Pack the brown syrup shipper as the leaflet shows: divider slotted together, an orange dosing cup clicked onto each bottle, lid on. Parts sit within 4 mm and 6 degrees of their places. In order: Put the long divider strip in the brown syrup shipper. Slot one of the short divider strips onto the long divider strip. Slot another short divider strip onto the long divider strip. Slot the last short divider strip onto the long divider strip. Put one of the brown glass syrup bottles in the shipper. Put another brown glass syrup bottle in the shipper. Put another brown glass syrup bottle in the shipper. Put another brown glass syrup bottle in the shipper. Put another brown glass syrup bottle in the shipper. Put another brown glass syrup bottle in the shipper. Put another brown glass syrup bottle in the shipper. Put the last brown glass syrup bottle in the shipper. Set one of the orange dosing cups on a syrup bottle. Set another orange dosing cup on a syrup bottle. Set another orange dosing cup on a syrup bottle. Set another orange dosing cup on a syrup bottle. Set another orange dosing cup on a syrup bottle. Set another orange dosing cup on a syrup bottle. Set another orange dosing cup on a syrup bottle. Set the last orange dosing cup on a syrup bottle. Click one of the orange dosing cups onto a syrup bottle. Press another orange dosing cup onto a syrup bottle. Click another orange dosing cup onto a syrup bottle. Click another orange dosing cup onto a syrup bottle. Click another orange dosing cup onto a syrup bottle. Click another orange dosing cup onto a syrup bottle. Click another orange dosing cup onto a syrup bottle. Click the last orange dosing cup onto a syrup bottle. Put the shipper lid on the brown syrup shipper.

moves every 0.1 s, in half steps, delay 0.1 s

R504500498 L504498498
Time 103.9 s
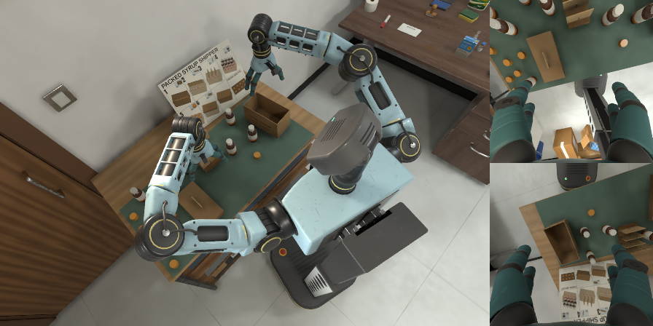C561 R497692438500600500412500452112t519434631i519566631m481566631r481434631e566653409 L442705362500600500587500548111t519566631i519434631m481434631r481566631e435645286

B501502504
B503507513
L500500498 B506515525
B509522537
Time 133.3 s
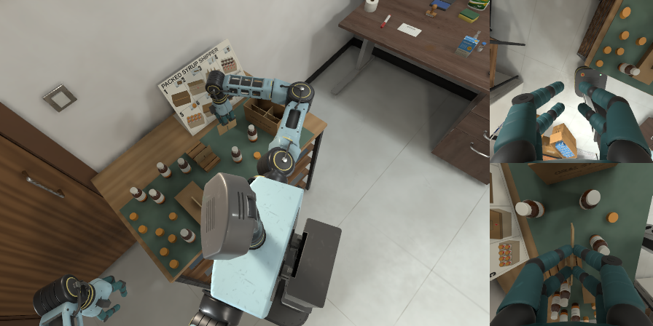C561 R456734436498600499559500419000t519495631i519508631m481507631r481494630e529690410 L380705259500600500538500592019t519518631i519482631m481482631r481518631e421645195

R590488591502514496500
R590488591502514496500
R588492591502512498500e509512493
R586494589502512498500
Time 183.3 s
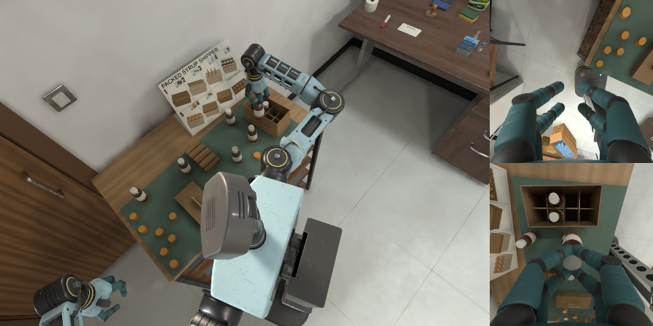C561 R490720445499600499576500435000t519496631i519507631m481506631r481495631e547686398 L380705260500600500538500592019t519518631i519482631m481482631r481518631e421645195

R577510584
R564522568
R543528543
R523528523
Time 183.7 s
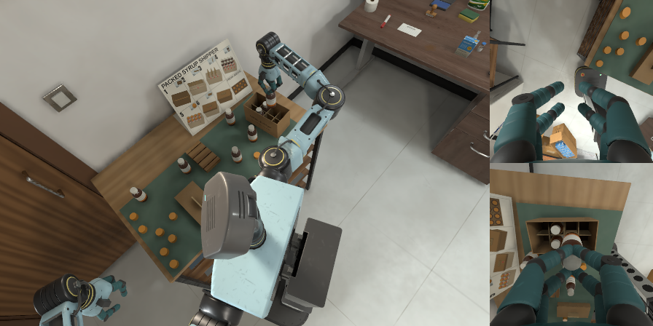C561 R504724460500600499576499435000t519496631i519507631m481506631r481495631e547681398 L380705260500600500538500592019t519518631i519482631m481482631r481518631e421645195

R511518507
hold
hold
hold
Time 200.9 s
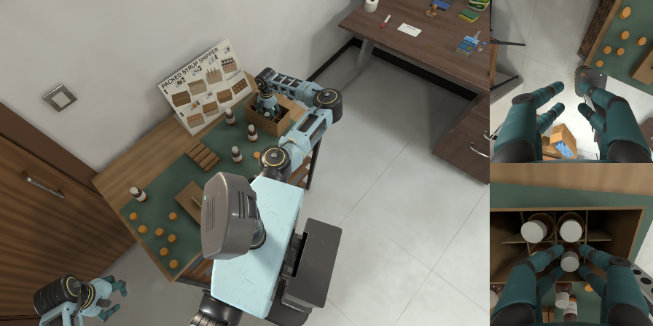C561 R498758452499600498576499435020t519482631i519518631m481518631r481481631e548685398 L380705260500600500538500592019t519518631i519482631m481482631r481518631e421645195

R498450500
R467440506502500498500m500501500
R430446510504500498500
R398460514
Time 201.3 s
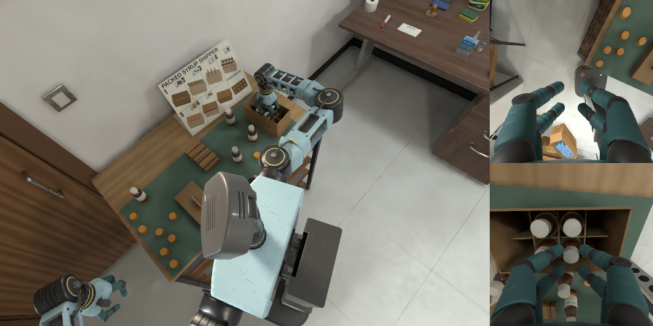C561 R496751453499600498576499434020t519482631i519518631m481518631r481482631e548684398 L380705260500600500538500592019t519518631i519482631m481482631r481518631e421645195

R383470516
R379478518
R381482518
R383488516502498500500
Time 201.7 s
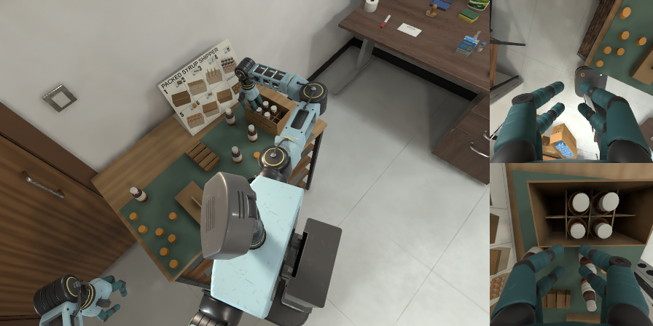C561 R474745457500600499576499435020t519482631i519518631m481519631r481482631e530685409 L379705260500600500538500592019t519518631i519482631m481482631r481518631e421645195

R387490515
R400498512
R416504510
R443514507
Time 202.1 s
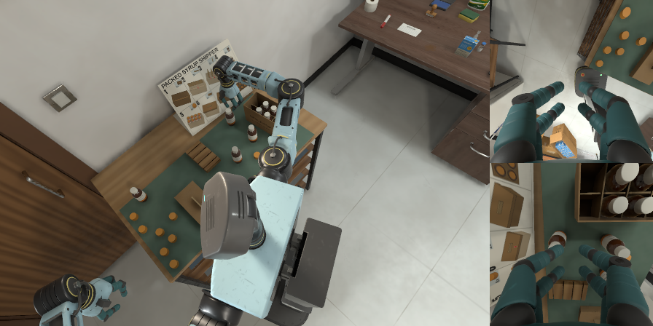C561 R454744460500600499576499435020t519482631i519518631m481519631r481482631e514687415 L379705260500600500538500592019t519518631i519482631m481482631r481518631e421645195

R467516504e465500506
R488512503e483498504
R498504500e494496501
hold
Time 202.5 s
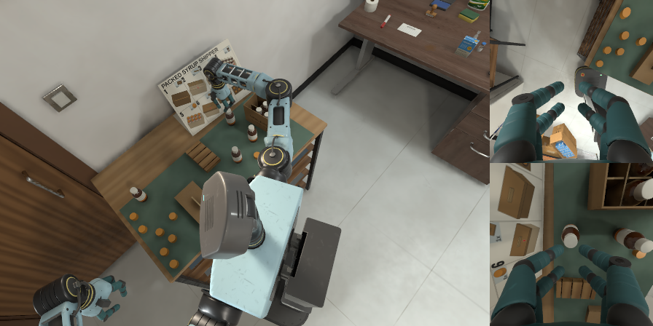C561 R448746461500600499576499435020t519482631i519518631m481519631r481482631e509687415 L379705260500600500538500592019t519518631i519482631m481482631r481518631e421645195

hold
hold
R509516505i500499500m500498500r500502500
R514534514i500499500m500499500r500501500
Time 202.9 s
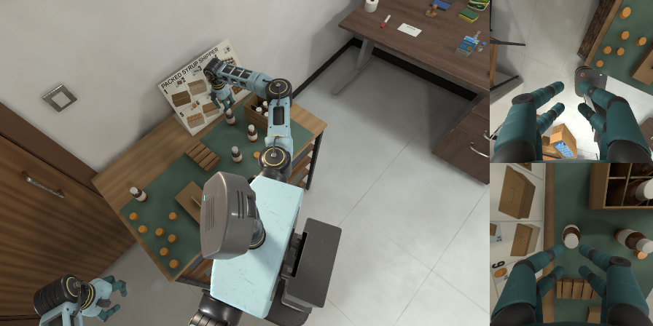C561 R448747461500600500576500435020t519482631i519518631m481519631r481482631e509687415 L379705260500600500538500592019t519518631i519482631m481482631r481518631e421645195

R516548514i500499500
R511552509t500504500i500495500m500495500r500505500
R506544503
R504532500t500504500i500495500m500495500r500505500
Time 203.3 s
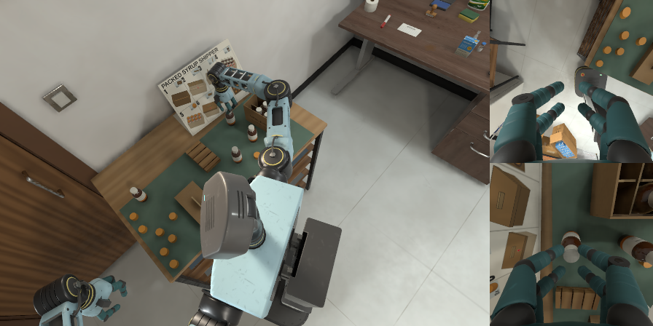C561 R450755464500600500576500435016t519484631i519516631m481516631r481484631e508688415 L380705260500600500538500592019t519518631i519482631m481482631r481518631e421645195

Rt500504500i500495500m500495500r500505500
Rt500504500i500495500m500495500r500505500
Rt500504500i500495500m500495500r500505500
R500498496t500504500i500495500m500495500r500506500
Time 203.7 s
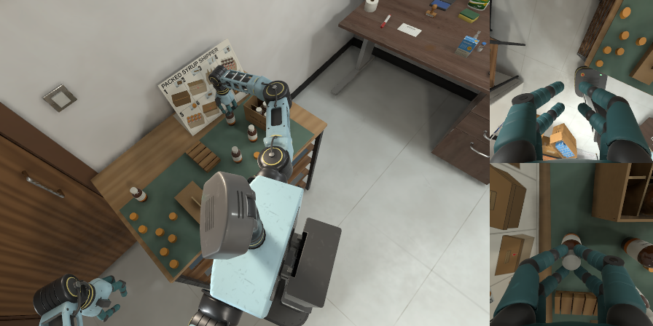C561 R450759464500600500576500435005t519489631i519510631m481511631r481490631e508689415 L379705260500600500538500592019t519518631i519482631m481482631r481518631e421645195

Rt500504500i500495500m500495500r500506500
Rt500505500m500495500
Rt500505500
Rt500504498i500492497m500492497r500509496
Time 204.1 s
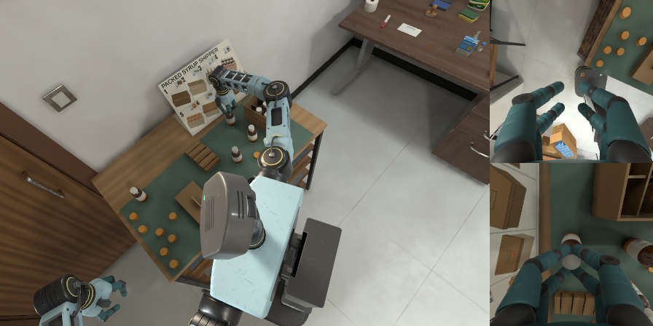C561 R450758464500600500576500435000t519492631i519508632m481508632r481493632e508689415 L380705260500600500538500592019t519518631i519482631m481482631r481518631e421645195

R502500498t500508496i500485493m500485493r500515492
Rt500511494i500480490m500481490r500520489
Rr500519490
R502494498
R502474498
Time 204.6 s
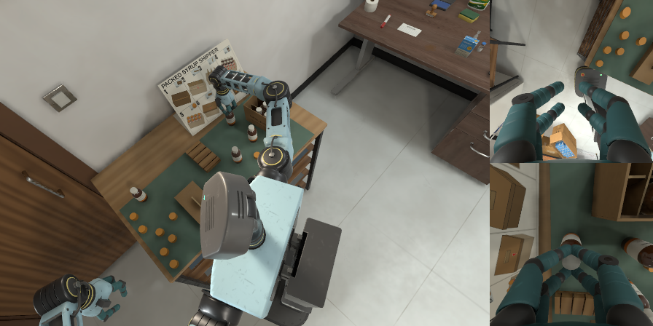C561 R450759464500600500576500435000t519494630i519506631m481506631r481494632e508689415 L380705260500600500538500592019t519518631i519482631m481482631r481518631e421645195

R502448498
R504418498
R510396499
R518384502
